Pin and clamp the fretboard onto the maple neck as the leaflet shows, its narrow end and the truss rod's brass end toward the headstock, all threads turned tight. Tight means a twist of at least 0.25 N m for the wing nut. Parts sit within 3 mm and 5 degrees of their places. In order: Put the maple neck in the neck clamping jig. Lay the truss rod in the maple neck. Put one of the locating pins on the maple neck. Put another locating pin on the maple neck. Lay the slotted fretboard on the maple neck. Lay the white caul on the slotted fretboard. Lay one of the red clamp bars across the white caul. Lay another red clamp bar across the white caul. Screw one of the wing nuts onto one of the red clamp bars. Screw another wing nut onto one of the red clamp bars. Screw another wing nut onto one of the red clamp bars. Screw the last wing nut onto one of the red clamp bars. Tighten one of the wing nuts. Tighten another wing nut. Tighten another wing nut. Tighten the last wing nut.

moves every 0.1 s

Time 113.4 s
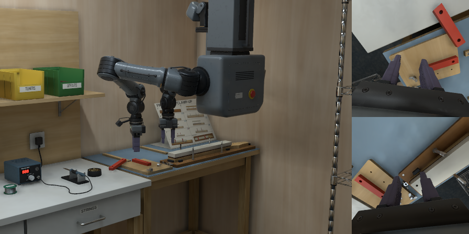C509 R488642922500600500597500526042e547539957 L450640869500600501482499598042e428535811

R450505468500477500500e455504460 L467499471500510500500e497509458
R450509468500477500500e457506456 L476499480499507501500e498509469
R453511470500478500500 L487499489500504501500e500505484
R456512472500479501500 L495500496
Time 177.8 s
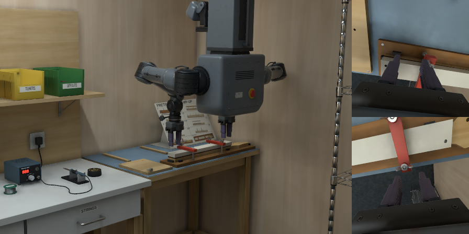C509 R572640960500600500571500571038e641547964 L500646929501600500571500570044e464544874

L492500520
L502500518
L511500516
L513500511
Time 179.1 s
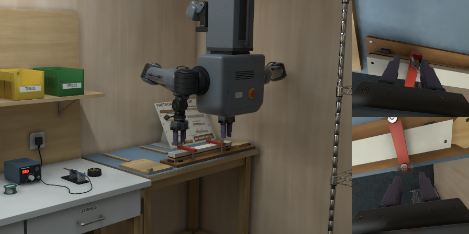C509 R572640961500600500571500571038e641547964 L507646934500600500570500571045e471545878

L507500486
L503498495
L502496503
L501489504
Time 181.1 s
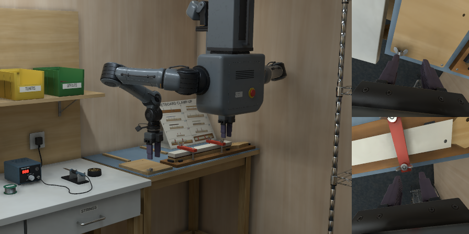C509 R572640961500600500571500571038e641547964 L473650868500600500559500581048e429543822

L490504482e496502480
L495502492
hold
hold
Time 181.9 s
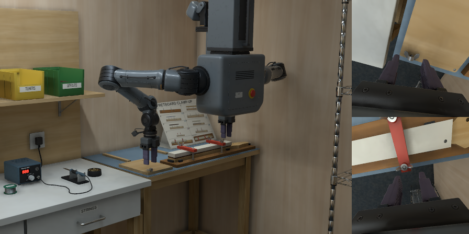C509 R572640961500600500571500571038e641547964 L470655863500600500559500581048e428545817

L500523503500503500500
L500520501500502500500
L500513500
L500506500e500509497
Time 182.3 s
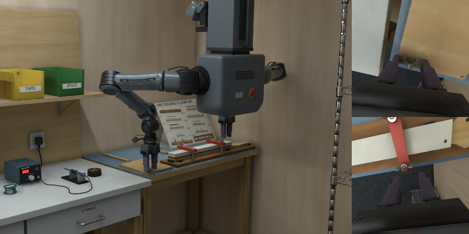C509 R572640961500600500571500571038e641547964 L470663864501600499562500578048e428551820

Le500506497
hold
L500500500500500500460
L500500500500500500460
L500500500500500500460
hold
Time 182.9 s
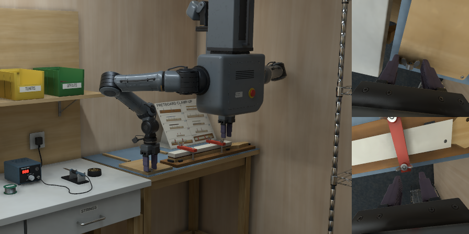C509 R572640961500600500571500571038e641547964 L470663864500600500562500579048e428552819

hold
L500500500500500500461
hold
hold
R493496496498500502476 L500491500
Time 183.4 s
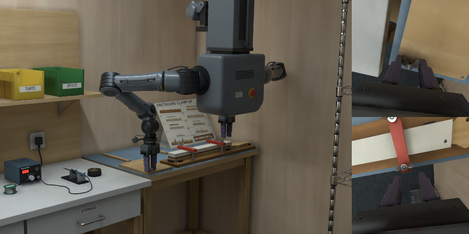C509 R572640961500600500571500571038e641547964 L470663864500600500562500579038e428552819

R484492490497500504500 L500481501501501500500
R470493481494500506500 L503473509505509501500
R458496473491500509500 L509471518510519501500
R451496469489500511500e476496512 L515477531517530501500e500489492
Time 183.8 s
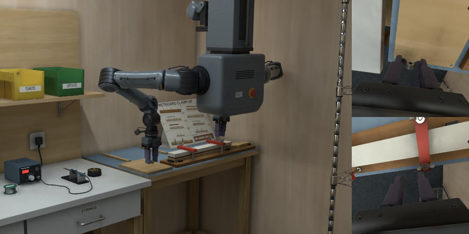C509 R560638953491599491570513570026e635546967 L472653868500600508573495568038e428547816

R449496467489500511500e474496511 L520485540522539501500e497497487
R448495468489500512500e474500511 L522488543524543501500e498505484
R448495467488500512500e474503509 L523487542525543501500e498508481
R449495468488500512500 L524487542525543501500
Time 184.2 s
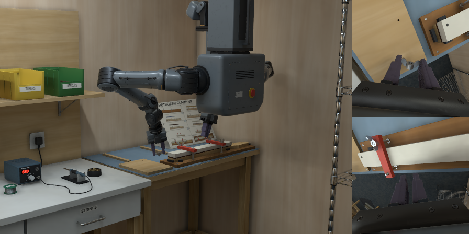C509 R537636938475593474566536566014e623545972 L481646886512592538598483508038e427547811

R448495467489500512500 L525487541525543501500
R448494468489500512500 L524487538524541501500
R448494468489500512500 L521488533522538500500
R451494470489500511500e470512504 L516491526517529500500e502503513
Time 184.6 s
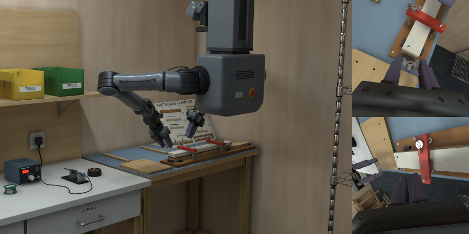C509 R515633923460582459558557558014e609550974 L491641903540576551583494445038e427551812

R456495472490500511500e472512502 L511494517512519500500
R467496479493500508500 L505497508506510500500
R478497487495501506500 L502500501
R489499494
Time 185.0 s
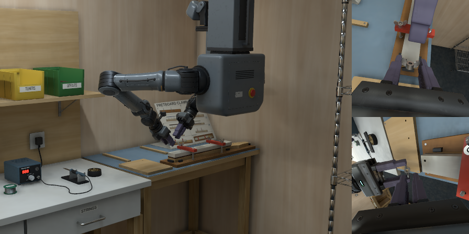C509 R501631914452573451551569552014e599555975 L494639908549571551572501430038e427551815

R497500498
hold
hold
R497505497
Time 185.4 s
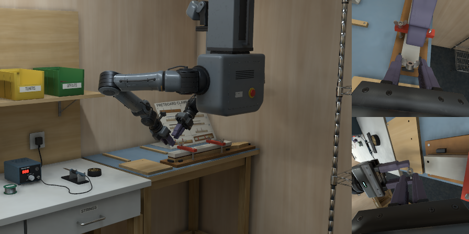C509 R499631913450571450550571550014e599555975 L494639907549571551572501430038e427551815

R493510493
R490512490500500499500
R491512491
R493510493
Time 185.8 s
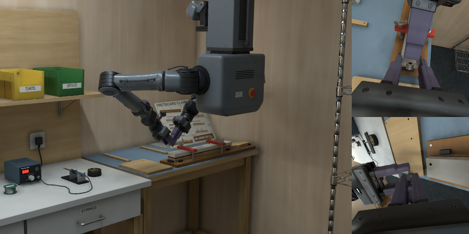C509 R496635909451571450551570550014e593559974 L494639907549571551572501430038e427551815

R495508494
R497505497
hold
hold
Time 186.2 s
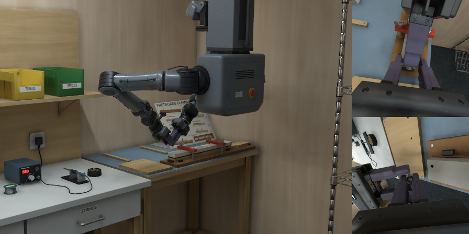C509 R494638907451571450551570550014e591560974 L494639908549571551572501430038e427551815

R500499500500500500486
hold
hold
hold
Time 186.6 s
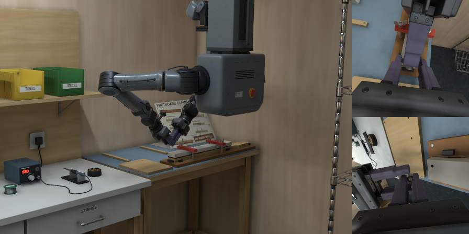C509 R494638907451571450551570550013e591560974 L494639907549571551572501430038e427551815

hold
hold
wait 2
L500500501500500500510
hold
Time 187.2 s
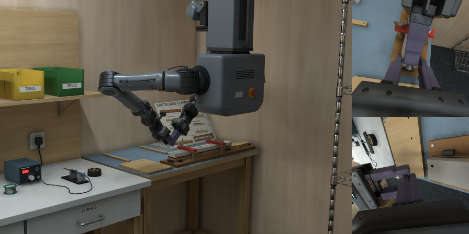C509 R494638907451571450551570550003e591560974 L494639907549571551572501430038e427551815

hold
L500500500
hold
hold
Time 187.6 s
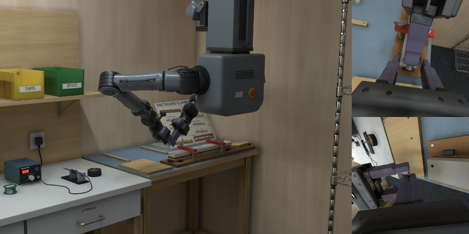C509 R494638907451571450551570550003e591560974 L494639908549571551572501430048e427551816

L498497498
L494492494
L490491492498496500500
L488497494493489500500
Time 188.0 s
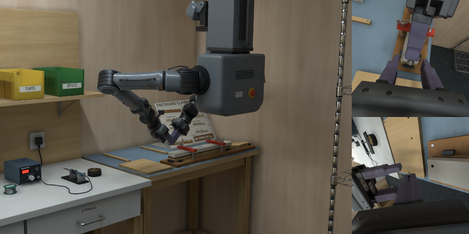C509 R494638907451571450551570550003e591560974 L492637905548571551573500432048e427549812

R505499502503500497500 L484503495488479500500
R515497505508500493500 L477505493482470500500
R528495507513500486500 L472506490478463500500e502485513
R542494511520500479500 L470507490476460500500
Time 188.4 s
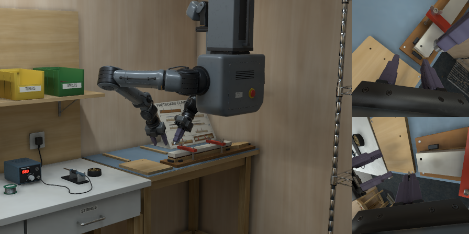C509 R503637910462585462560553559003e590555974 L480639901523586545597485479048e427545813

R551496515524500475500e468460496 L470507488475459500500
R553501516525500474500e459463493 L469506487474458501500
R545505515522500478500e457475489 L471505487475459501500
R532505511516500484500e466485490 L474505486477462501500
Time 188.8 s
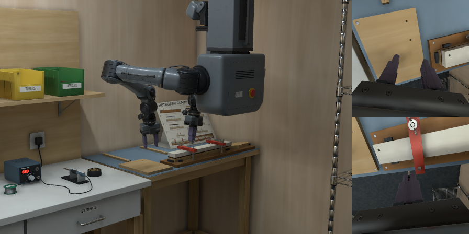C509 R524637916493600494571509570003e575540972 L468641895503598518589489545048e430539826

R520504507509500490500 L479504488480468500500
R509501503504500495500 L486502492485477500500
L492501495491487501500
L497501498496495501500
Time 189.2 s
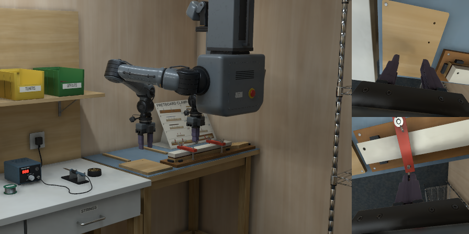C509 R527638918500600500571500570003e569538970 L462642892500600500571500570048e433539834

L499500500499499500500
L500500500
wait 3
R500500499
hold
hold
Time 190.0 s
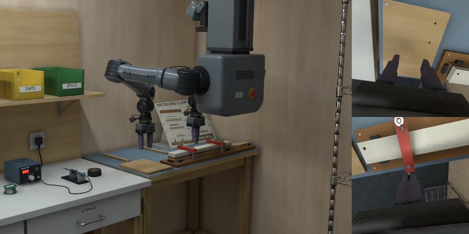C509 R527638917500600500571500570003e569539970 L462642892500600500571500570048e433539834

hold
R496505504
R492509508
R493510507
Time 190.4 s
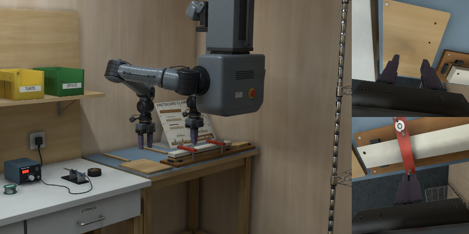C509 R525640920500600500571500570003e569540970 L462642892500600500571500570048e433539834

R496510504
hold
R499502500
hold
R500500500
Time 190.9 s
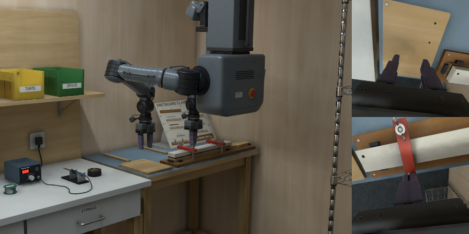C509 R524643920500600500571500570003e568542970 L462642892500600500571500570048e433539834

hold
R500501500
R500503500
R501505500
R501504500
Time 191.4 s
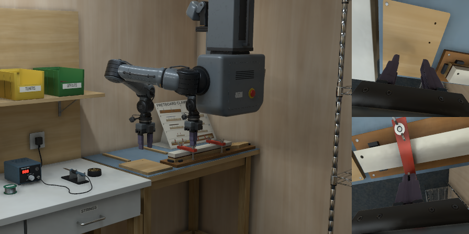C509 R524644920500600500571500570003e568543970 L462642892500600500571500570048e433539834

R500503500
hold
hold
R500500500
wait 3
R500500500500500500535
hold
hold
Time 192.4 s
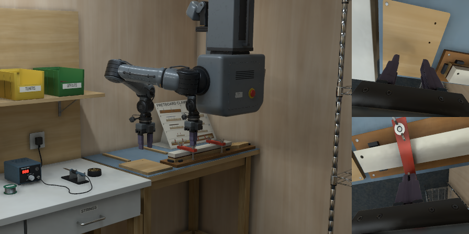C509 R524644920500600500571500570003e568543970 L462642892500600500571500570048e433539834

hold
hold
hold
hold
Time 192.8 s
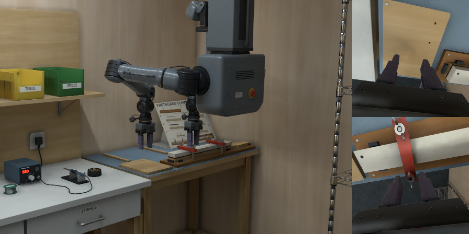C509 R524644920500600500571500570038e568543970 L462642892500600500571500570048e433539834

hold
R500501502
R499504507
R499506513
R498504518
